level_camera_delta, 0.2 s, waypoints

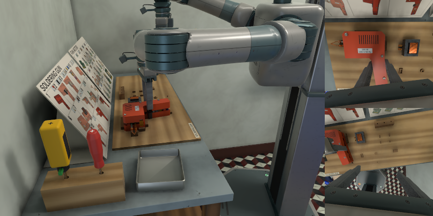R -1 256 1122, 0 100 0, 13 0 99, 128. L -71 407 906, 0 100 0, -29 0 96, 42. Base. Camera 475, -1 43 90, 100 3 0

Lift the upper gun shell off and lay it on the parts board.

R500500500500500500500 L500485500500500500490 B500500500
